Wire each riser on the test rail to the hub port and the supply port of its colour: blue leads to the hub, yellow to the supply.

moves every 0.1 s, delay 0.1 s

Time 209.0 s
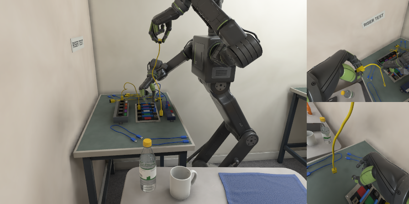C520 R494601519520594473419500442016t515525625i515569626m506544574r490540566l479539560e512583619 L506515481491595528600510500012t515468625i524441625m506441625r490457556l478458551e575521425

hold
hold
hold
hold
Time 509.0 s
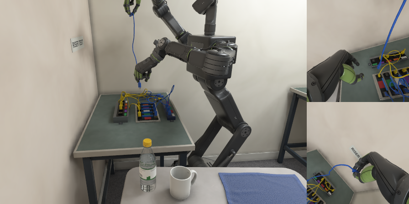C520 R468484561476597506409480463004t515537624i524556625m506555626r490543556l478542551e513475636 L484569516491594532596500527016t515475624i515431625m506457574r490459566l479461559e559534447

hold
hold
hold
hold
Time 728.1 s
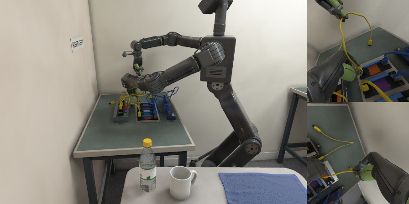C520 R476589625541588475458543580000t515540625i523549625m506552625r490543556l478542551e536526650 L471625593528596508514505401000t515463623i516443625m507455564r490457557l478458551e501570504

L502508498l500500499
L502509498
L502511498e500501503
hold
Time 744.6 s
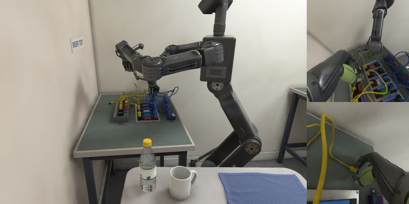C520 R494633622495600502522500598030t515524624i524569625m506570625r490540566l479539559e535550646 L470574568527596508514504401015t515475624i515432626m507457574r490460566l479461560e499546480

hold
hold
R501499501t500504500i500496500m500495500
hold
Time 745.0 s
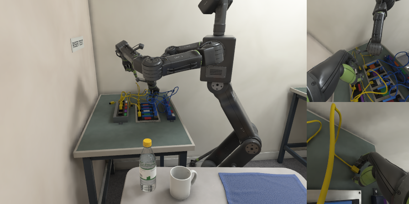C520 R494634622495600502522499598029t515525624i524569625m506569625r490540566l479539559e535550646 L470574568527596508514504401015t515475624i515432626m507457574r490460566l479461560e499546480

Rt500504500i500496500m500495500
Rt500504500i500496500m500495500
Ri500496500m500495500
Rt500503500i500496500m500495500
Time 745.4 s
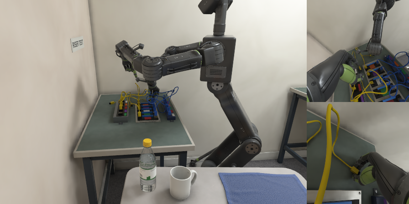C520 R494635622495600502522500598018t515530624i524563625m506562625r490540566l479539559e535550646 L470574568527596508514504401015t515475624i515432626m507457574r490460566l479461560e499546480

Rt500504500i500495500m500495500
Rt500499500i499500500m500497500
Rt501506498i499498499m500498498r500501499
Rt501512496i499496498m499496497r500500497l500501498
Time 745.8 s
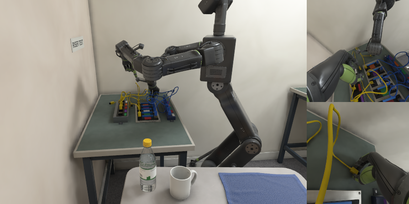C520 R494634622495600502522499598015t515529625i524561626m507559626r490540566l479539559e535550646 L470574568527596508514504401015t515475624i515432626m507457574r490460566l479461560e499546480

Rt501517495i499493498m499494497l501500497
Rt501515496i499493498r500500497l501500497
Rm500493497r500500497l501501498
Rr500500497l500500498
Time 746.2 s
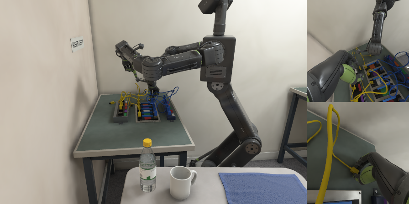C520 R494634622495600502522500598012t515533624i524561625m506559625r490540562l479539556e535550646 L470574568527596508514504401015t515475624i515432626m507457574r490460566l479461560e499546480

Rr500500497l500500498
R501498500
R501491500r500501497l500501498
R500482500499499500500
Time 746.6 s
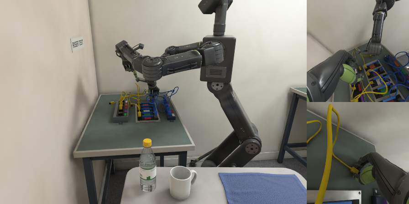C520 R494634622495600502522500598012t515533624i524561625m506559625r490540559l479540554e535550646 L470574568527596508514504401015t515475624i515432626m507457574r490460566l479461560e499546480

R499474499495496498500
R498469498489493495500r499501499l500501498
R494462496483488493500e509475521
R492457492478484493500e511474522
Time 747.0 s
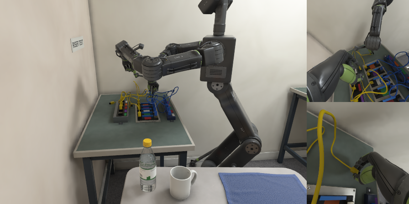C520 R493623621500600491515509598012t515533624i524561625m506559625r490541557l478541552e538542653 L470574568527596508514504401015t515475624i515432626m507457574r490460566l479461560e499546480

R489454487476481494500r500501499
R486454484475480496500 L501497500501500500500
R484456480476479499500 L499487498506500497500
R483458477476478502500 L496475496513499493500
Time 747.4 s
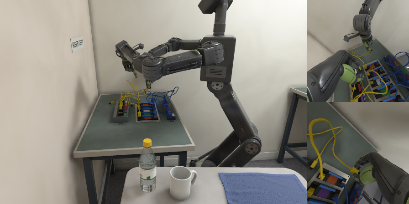C520 R488604614515590459490543590012t515533624i524561625m506559625r490542556l478541551e542535660 L470573568528596509514505401015t515475624i515432626m507457574r490460566l479461560e499547480

R482460474476478505500 L488466493519499490500
R480462471477478507500e499498497 L478466491523499488500
R479466468478478510500 L468486491525499487500
R477469466478479513500 L464510493525499487500
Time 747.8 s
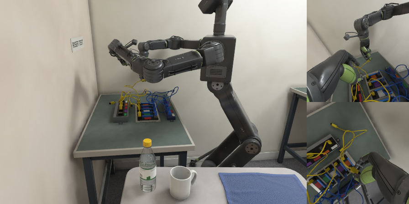C520 R480587601527574438460567563012t515533624i524561625m506559625r490542556l478541551e541534659 L463560566541583536518532407015t515475624i515432626m507457574r490460566l479461560e500551481

R476474464479480516500 L473530498523499487500
R476480463481481518500 L487539502521499488500
R478492464483484519500 L498535504517499491500
R481505468486487519500 L503526504512499494500e504519514
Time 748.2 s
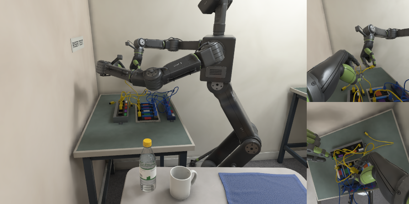C520 R469577585532561427431568526012t515533624i524561625m506559625r490542556l478541551e537540653 L454572566554558561528556422015t515475624i515432626m507457574r490460566l479461560e501565490

R489514480489491516500 L504518504506499497500
R496516492493494511500 L504514504
R500511499496497507500e502511501 L504508503500500500500
R501505500 L503503502
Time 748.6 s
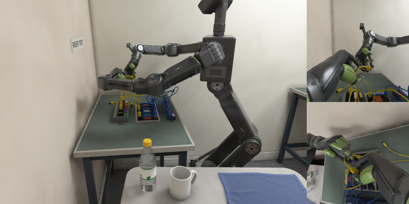C520 R464582577531556423417555507012t515533624i524561625m506559625r490542556l478541551e538549652 L455580568556551566531561427015t515475624i515432626m507457574r490460566l479461560e502569492

R502501500
R502500500
hold
hold
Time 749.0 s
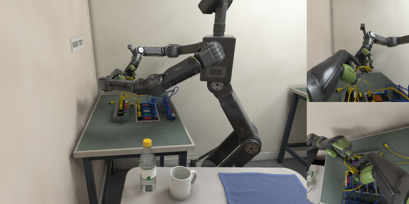C520 R465583577530556423416553506012t515533624i524561625m506559625r490542556l478541551e538549652 L455581568556551566531561427015t515475624i515432626m507457574r490460566l479461560e502569492

hold
hold
hold
R502499501
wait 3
L511499503499500498500
L521500506499500496500
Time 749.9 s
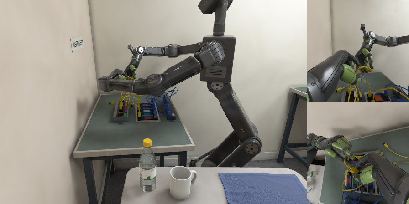C520 R465583577530556423416554506012t515533624i524561625m506559625r490542556l478541551e538549652 L456581569556550566531560427015t515475624i515432626m507457574r490460566l479461560e503569491

L522500506499500496500
L516499505
L509499503500499499500
hold
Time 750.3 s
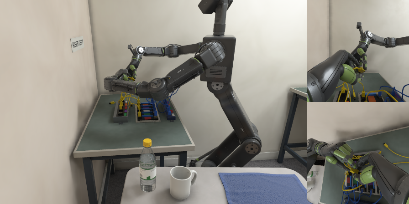C520 R465583577530556423416554506012t515532624i524561625m506559625r490542556l478541551e538549652 L463581570558549565534558426015t515475624i515432626m507457574r490460566l479461560e506573486

hold
Lt500496501i500505500
hold
Lt500496500i500506500
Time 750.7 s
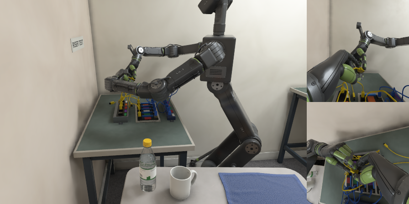C520 R465583577530556423416554506012t515532624i524561625m506559625r490542556l478541551e538549652 L463581570558549566534559427011t515472625i516435626m507457574r490460566l479461560e507573486

Lt500494500i500506500
Li500506500
Lt500495500i501506500
Lt500495500i501506500
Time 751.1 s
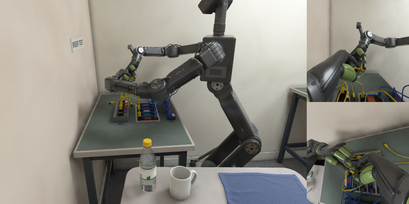C520 R465583577530556423416554506012t515532624i524561625m506559625r490542556l478541551e538549652 L463581570558549566534559427003t515467625i516441626m507457574r490460566l479461560e507573486

Lt500498499i501503499
Lt500492498i501509497m500500499r500500499l500500499
Lt501487496i502513495m500500497r500500497l500500497
Lt501485496i502515495
Lm500500497r500500497l501499497
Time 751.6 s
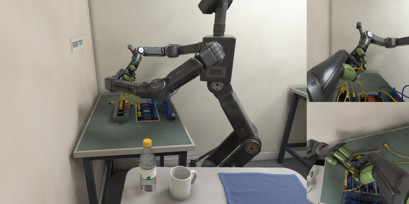C520 R465583577530556423416554506012t515532624i524560625m506559625r490542556l478541551e538549652 L463581570558549566534559427000t515465625i516443626m507457572r490460564l479461558e507573486

Rt502515495i499492498m499492497r500501499 Lm500500497r500500497
Lm500500497r500500497l501499498
Lm500500497r500500497l500500498
Rt501511497i499494498m500494498
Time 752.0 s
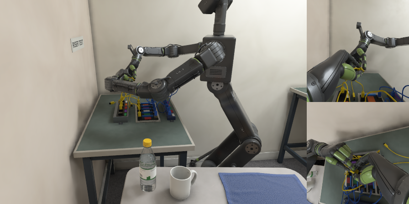C520 R465583577530556423416554506012t515532624i524560626m506559625r490543556l478541551e538549652 L463581570558549566534559427000t515465625i516443626m507456569r490460560l479460555e507573486

Rt500504499i500498499m500498499 Lm500500497r500499497l500500498
Rt500499500i500501500m500501500
Rt500497500i500503500m500503500
Rt500495500i500505500m500505500 Lm500500497r499499499l500499499
